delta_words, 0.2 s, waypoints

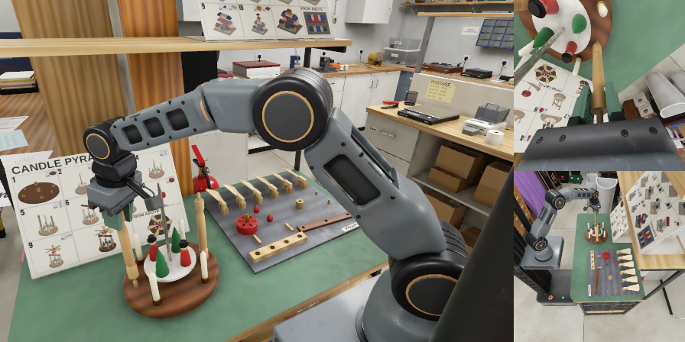R -287 388 507, -16 99 5, -29 0 -96, 21. Base. Camera 622, 1 47 88, 100 -2 0

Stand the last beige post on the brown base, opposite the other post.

R down 6 away 1 tipaway 0 close 8 B500500500
